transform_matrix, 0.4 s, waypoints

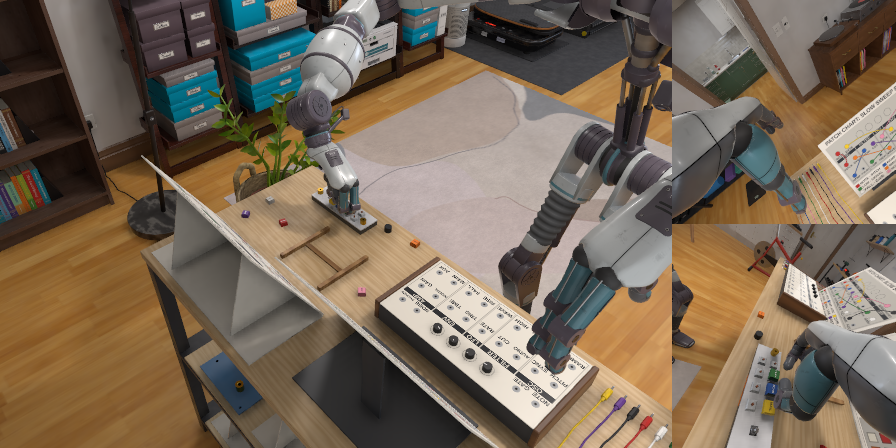R 627 -251 48, 0 0 -100, 3 100 0, 7, tips 24 38 133, 26 77 136, 9 54 92. L 771 487 483, 0 0 -100, -100 0 0, 119, tips 22 14 152, 30 -130 154, 6 -130 154. Base. Camera 1186 669 936, -38 -65 -66, -86 52 -1
right matrix: -1.000 0.030 -0.002 0.627 0.030 1.000 -0.004 -0.251 0.002 -0.004 -1.000 0.048; gripper: 0.007; thumb: 0.024 0.038 0.133; index: 0.026 0.077 0.136; middle: 0.009 0.054 0.092
left matrix: -0.001 -1.000 0.000 0.771 -1.000 0.001 -0.001 0.487 0.001 0.000 -1.000 0.483; gripper: 0.119; thumb: 0.022 0.014 0.152; index: 0.030 -0.130 0.154; middle: 0.006 -0.130 0.154
base: 0.000 0.000 0.000

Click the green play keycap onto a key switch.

right matrix: -0.999 0.040 -0.002 0.616 0.040 0.999 -0.003 -0.234 0.002 -0.003 -1.000 0.046
